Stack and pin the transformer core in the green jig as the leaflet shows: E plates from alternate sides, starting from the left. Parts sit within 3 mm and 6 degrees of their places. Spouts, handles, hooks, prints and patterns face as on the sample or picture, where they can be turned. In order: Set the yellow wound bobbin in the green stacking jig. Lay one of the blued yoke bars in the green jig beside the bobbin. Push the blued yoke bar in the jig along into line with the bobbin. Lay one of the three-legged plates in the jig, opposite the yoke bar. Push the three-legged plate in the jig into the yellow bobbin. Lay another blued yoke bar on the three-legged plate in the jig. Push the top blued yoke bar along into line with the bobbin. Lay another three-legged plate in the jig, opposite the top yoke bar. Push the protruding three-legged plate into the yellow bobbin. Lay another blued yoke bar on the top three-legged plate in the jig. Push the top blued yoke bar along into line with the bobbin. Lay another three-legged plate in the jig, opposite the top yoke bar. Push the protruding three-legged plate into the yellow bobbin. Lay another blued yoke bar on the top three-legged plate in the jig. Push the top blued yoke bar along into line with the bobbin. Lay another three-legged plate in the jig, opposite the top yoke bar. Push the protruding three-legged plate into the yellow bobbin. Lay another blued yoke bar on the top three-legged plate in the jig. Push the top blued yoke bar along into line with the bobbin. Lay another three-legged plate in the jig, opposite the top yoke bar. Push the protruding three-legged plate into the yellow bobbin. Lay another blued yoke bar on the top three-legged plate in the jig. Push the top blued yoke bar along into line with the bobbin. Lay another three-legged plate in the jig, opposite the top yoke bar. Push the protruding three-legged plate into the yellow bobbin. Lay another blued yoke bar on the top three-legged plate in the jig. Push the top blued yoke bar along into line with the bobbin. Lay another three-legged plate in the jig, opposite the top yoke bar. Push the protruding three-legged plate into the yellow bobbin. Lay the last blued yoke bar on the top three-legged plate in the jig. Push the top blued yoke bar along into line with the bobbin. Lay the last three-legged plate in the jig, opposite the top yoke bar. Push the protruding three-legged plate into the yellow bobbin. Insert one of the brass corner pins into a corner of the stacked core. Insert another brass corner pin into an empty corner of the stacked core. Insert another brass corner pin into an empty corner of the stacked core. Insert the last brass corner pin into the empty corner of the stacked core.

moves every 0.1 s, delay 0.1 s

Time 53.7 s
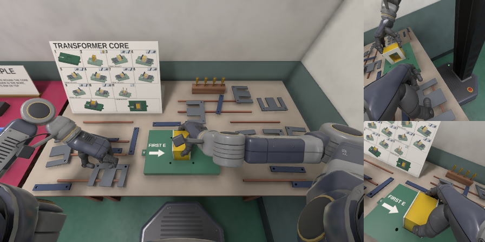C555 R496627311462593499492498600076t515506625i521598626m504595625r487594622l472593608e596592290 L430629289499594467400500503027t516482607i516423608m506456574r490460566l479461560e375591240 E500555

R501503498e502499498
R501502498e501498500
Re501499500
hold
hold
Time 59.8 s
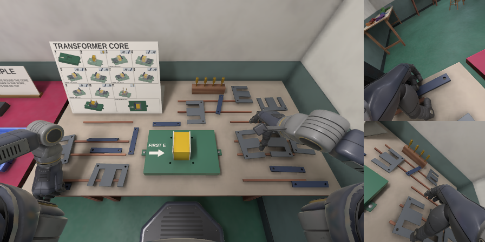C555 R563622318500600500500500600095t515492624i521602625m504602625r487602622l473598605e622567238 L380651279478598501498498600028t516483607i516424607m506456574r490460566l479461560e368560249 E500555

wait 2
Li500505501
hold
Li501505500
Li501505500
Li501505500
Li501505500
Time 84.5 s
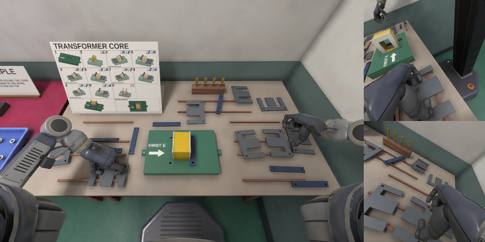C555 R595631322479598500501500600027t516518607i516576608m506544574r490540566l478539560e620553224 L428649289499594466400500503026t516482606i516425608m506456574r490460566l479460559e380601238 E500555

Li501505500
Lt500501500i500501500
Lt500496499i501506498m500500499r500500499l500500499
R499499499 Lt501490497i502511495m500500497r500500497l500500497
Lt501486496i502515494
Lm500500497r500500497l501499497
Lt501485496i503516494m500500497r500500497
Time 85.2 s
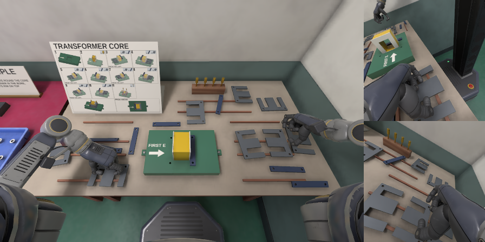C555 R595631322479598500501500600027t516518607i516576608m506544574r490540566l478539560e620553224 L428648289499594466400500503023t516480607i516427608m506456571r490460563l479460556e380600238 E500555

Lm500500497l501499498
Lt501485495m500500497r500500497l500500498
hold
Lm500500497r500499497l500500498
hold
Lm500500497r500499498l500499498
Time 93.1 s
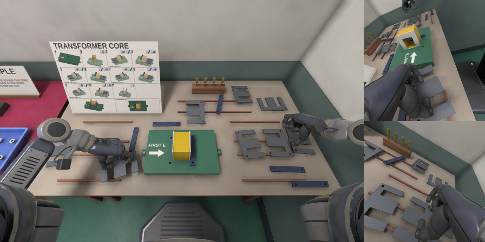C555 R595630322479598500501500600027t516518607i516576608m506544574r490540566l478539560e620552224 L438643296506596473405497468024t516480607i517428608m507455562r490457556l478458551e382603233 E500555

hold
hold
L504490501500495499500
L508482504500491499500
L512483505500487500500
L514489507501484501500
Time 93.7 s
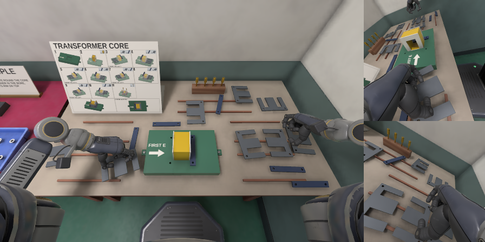C555 R595630322479598500501500600027t516518607i516576608m506544574r490540566l478539560e620552224 L441638297509596473409498459024t516480607i517428608m507455562r490457556l478458551e382604233 E500555

L516493507501482500500
L516495507501482500500
L516496507501482500500
L516497507501482501500
L517498507500482501500e505507501
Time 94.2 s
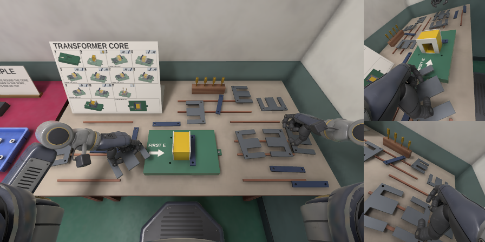C555 R595630322479598500501500600027t516518607i516576608m506544574r490540566l478539560e620552224 L450635301517596479427498431024t516480607i517428608m507455562r490457556l478458551e386608231 E500555

L517499507500482500500
L517500507501482500500
L517500506501482500500
L517500506501482500500t503484494
L517501507501482501500
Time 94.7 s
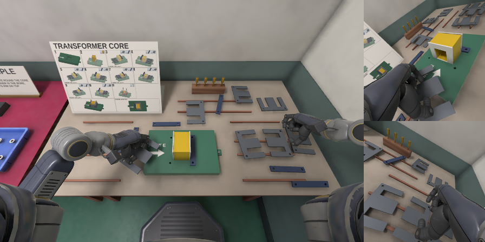C555 R595630322479598500501500600027t516518607i516576608m506544574r490540566l478539560e620553224 L459636306522597486454498411024t516480607i517428608m507455562r490457556l478458551e392615232 E500555

L517502507500482501500
L517503507500482501500
L518504507501482501500
L518505507501483501500
L517506506500485500500
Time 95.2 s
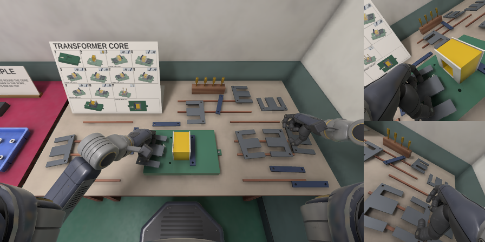C555 R594630322479598500501500600027t516518607i516576608m506544574r490540566l478539560e620552224 L469638310524597494486498401023t518480607i517428608m507455562r490457556l478458551e405625238 E500555

L515507504500487500500
L508505502
L502501500501498500500
hold
L498498499500500500500
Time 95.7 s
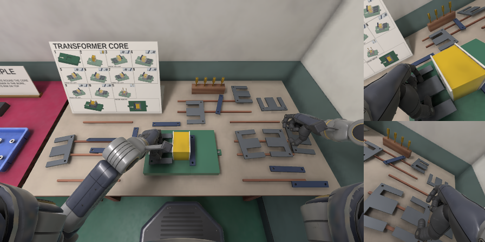C555 R594630322479598500501500600027t516518607i516576608m506544574r490540566l478539560e620552224 L475641312524597498502498400023t518480607i517428608m507455562r490457556l478458551e411628240 E500555

hold
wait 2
L499499499t500485494
hold
L498499499
hold
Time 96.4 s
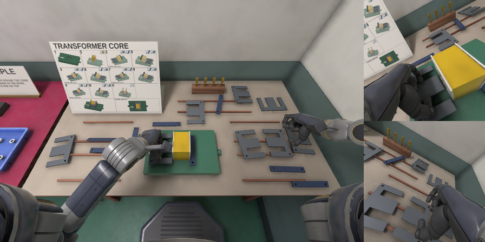C555 R594630322479598500501500600027t516518607i516576608m506544574r490540566l478539560e620553224 L475641312524597498501498400023t518480607i517428608m507455562r490457556l478458551e411628240 E500555

hold
hold
L500500498501501500500
L501502498502503499500
L502502497503504498500e482490499
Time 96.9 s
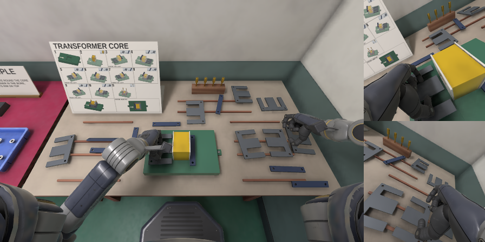C555 R594630322479598500501500600027t516518607i516576608m506544574r490540566l478539560e620553224 L475642312524597499499499400023t518480607i517428608m507455562r490457556l478458551e408627239 E500555

L501501497502503498500
L502499498e492496505
L502499499
L502499499
L503499499
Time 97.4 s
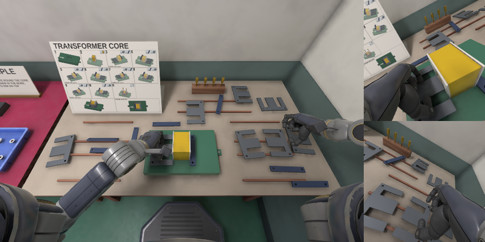C555 R594630322479598500501500600027t516518607i516576608m506544574r490540566l478539560e620553224 L476642312526597500497501400023t518480607i517428608m507455562r490457556l478458551e404624241 E500555

L503498499
L503498499
L504499499
L505499499
L505499499
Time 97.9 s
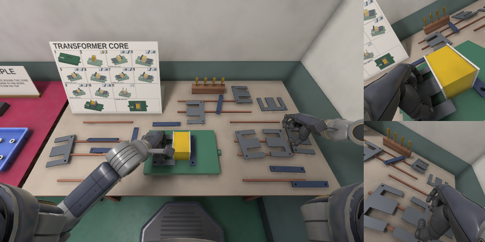C555 R594630322479598500501500600027t516518607i516576608m506544574r490540566l478539560e620552224 L479642312526597500497501400023t518480607i517428608m507455562r490457556l478458551e407626242 E500555

L505499499t499485495
L505498499
L505498499
L505499499
L505499499
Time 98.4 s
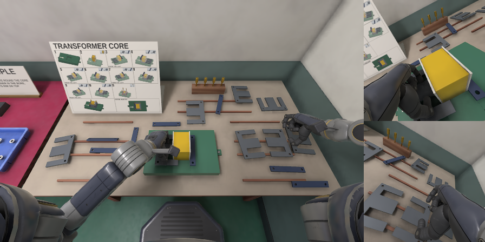C555 R594630322479598500501500600027t516518607i516576608m506544574r490540566l478539560e620552224 L482642312526597500497501400023t517480607i517427608m507455562r490457556l478458551e411628243 E500555

L504499499
L502500499
L501500499
hold
hold
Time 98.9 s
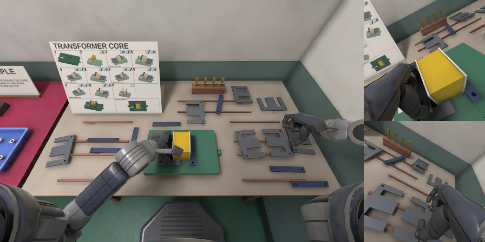C555 R594630322479598500501500600027t516518607i516576608m506544574r490540566l478539560e620553224 L484642312526597500497501400023t517480607i517427608m507455562r490457556l478458551e412628243 E500555

L499500499t500487496i501513495
L499501499t500494498i500506498
Lt500501500i500499500
L499500499t500502500i501498500
L499499499t499504500i500496500
L499498499
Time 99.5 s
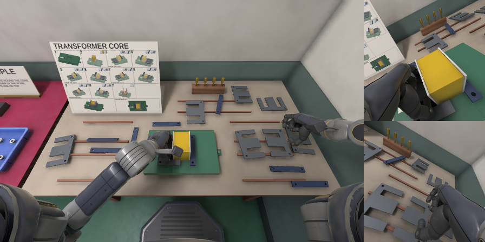C555 R594630322479598500501500600027t516518607i516576608m506544574r490540566l478539560e620553224 L484643312526597500497501400025t516481607i517426608m507455562r490457556l478458551e412628243 E500555

L499495499t500501500m500501505r500502504l501502503
L497493499m500501506l500501503
L488495498499499502500m500500507r500502507l500502505
L478498498499498505500t500500499m500500506r500500504l500501503
L473500499500498504500i499500499m500500505r500500504
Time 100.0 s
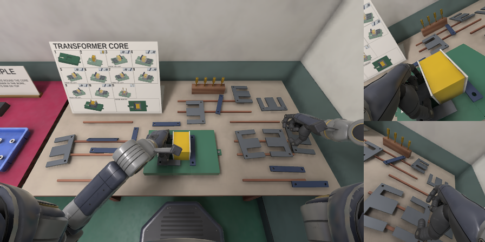C555 R594630322479598500501500600027t516518607i516576608m506544574r490540566l478539560e620553224 L480640312524597499498500400028t516483607i517423608m507456569r490459562l478460556e411628243 E500555

L473502499r500500502l501500502
L480504499m500500502r500500502
L488506499r500500502
L494506499l500500502
L500504499r500501501e500500497
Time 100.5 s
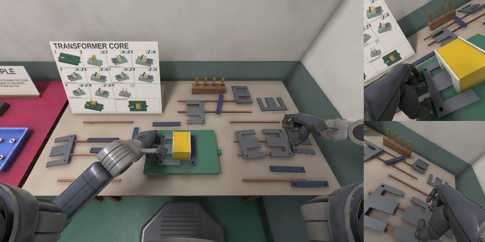C555 R595630322479598500501500600027t516518607i516576608m506544574r490540566l478539560e620553224 L470643312521598500499500400028t516483606i516423607m507456574r490459565l479460558e401622240 E500555

L505501499e507505500
L510500499
L513500500
L515499500
L515499499
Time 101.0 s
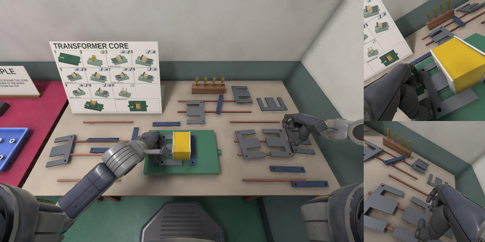C555 R594630322479598500501500600027t516518607i516576608m506544574r490540566l478539560e620553224 L475643312521598500499500400028t516483606i516423607m507456574r490460566l478461560e407626242 E500555

L513499499t501500500
L509500499
L505500499
L502500499
hold
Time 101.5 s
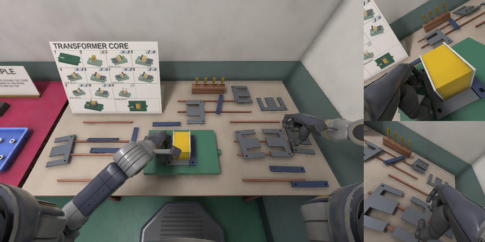C555 R594630322479598500501500600027t516518607i516576608m506544574r490540566l478539560e620553224 L480643312521598500499500400028t516483606i516423607m507456574r490460566l478461560e411628243 E500555

hold
L500499499
L501499499
hold
hold
hold
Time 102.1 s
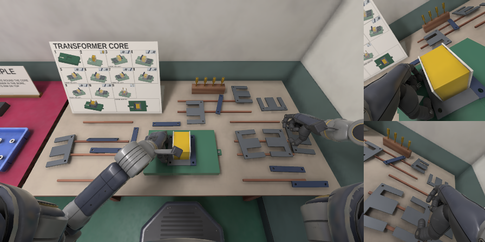C555 R594630322479598500501500600027t516518607i516576608m506544574r490540566l478539560e620553224 L480643311521598500499500400028t516483606i516423607m507456574r490460566l478461560e412628243 E500555

R494497505500506500500 L491495500
R487495511500512500500 L482490501500500501500
R482496514500515500500e502481526 L473486502500500503500e493496495
R481498514500516500500 L467484502500500504500e493496494
R482499515500517500500 L462481503500500504500
